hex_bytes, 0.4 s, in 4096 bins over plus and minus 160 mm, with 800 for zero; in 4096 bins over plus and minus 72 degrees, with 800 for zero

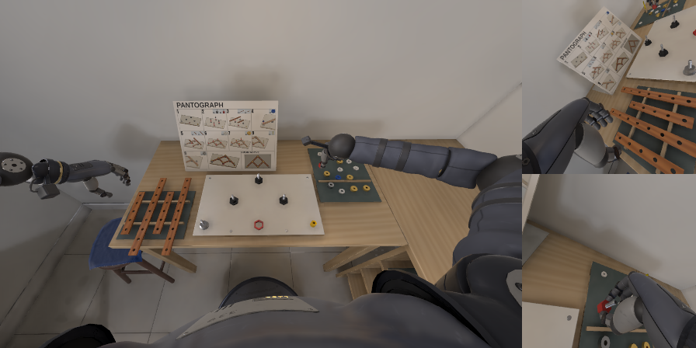R 253 540 466, 0 100 1, 35 -1 94, 7, tips 15 32 124, 15 63 125, 6 45 62, -10 43 56, -22 42 51. L -476 486 312, 0 100 0, -56 0 -83, 42, tips 15 -18 124, 21 -75 125, 4 -75 125, -12 -76 122, -28 -78 109. Base. Head -9 53. Camera 640, 0 80 61, 100 0 0

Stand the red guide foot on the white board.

A6E3CE7FF7FE80266AFFF7F27DD8197F381A80F8008008007F47FD80280080080080080080080080080090B800800800800800800800800800800800800800800800800800800800800
